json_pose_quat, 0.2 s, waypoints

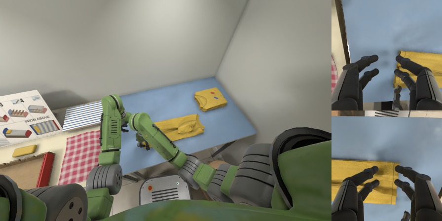R 366 65 832, 0 -1 -100, -19 98 -1, 36, tips 18 -26 146, 18 26 146, -18 26 146, -18 -26 146. L 472 164 853, 2 -10 -100, 20 -97 10, 38, tips 19 27 147, 18 -27 147, -18 -27 147, -18 27 147. Base. Head -8 56. Camera 103 -9 1544, 55 -8 -83, -14 -99 0
{"right": {"position": [0.366, 0.065, 0.832], "rotation": [0.000, -0.094, 0.996, -0.004], "gripper": 0.036, "thumb": [0.018, -0.026, 0.146], "index": [0.018, 0.026, 0.146], "middle": [-0.018, 0.026, 0.146], "ring": [-0.018, -0.026, 0.146]}, "left": {"position": [0.472, 0.164, 0.853], "rotation": [0.049, 0.993, 0.103, 0.003], "gripper": 0.038, "thumb": [0.019, 0.027, 0.147], "index": [0.018, -0.027, 0.147], "middle": [-0.018, -0.027, 0.147], "ring": [-0.018, 0.027, 0.147]}, "base": [0.000, 0.000, 0.000], "head": [-0.140, 0.978]}

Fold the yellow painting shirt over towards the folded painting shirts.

{"right": {"position": [0.364, 0.075, 0.820], "rotation": [0.001, -0.063, 0.998, -0.001], "gripper": 0.037, "thumb": [0.018, -0.026, 0.147]}, "left": {"position": [0.473, 0.168, 0.851], "rotation": [0.055, 0.996, 0.064, 0.004], "gripper": 0.037, "thumb": [0.019, 0.026, 0.147], "index": [0.018, -0.026, 0.147], "middle": [-0.018, -0.026, 0.147], "ring": [-0.018, 0.026, 0.147]}, "head": [-0.143, 0.978]}
